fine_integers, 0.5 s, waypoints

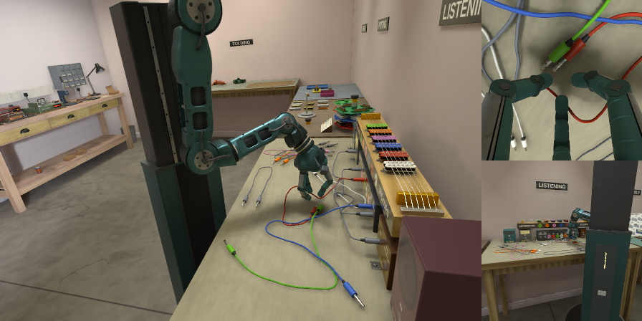R 218 259 49, 3 7 -100, -87 -49 -6, 28, tips 0 -22 152, 20 11 152, -19 11 152. Base. Camera 675 -410 505, -71 59 -38, 67 74 -10
21825,25861,4875,-26486,15432,85,2790,0,-2220,15229,1959,1131,15241,-1900,1097,15222,0,0,0

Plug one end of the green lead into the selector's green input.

21875,25877,3662,-26486,15432,84,2798,0,-2255,15196,1965,1142,15237,-1931,1065,15218,-21,0,-1
